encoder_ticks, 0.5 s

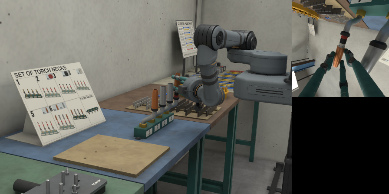R joints 34 -111 77 128 -92 95 115, 461 -67 183, 75 -66 1, 35 38 -86, 38. Torso joints 889. Base. Camera -129 1563 475, 40 -89 -21, -91 -42 3
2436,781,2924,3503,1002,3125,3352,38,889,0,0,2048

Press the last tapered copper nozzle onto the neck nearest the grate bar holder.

2430,786,2986,3450,1004,3119,3363,1,889,0,0,2048
